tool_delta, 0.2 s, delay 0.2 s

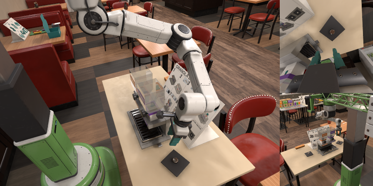R 89 622 430, -24 97 5, 2 6 -100, 43. Base. Camera 1549, -6 63 77, 100 9 0

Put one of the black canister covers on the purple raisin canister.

R532531570497483508500
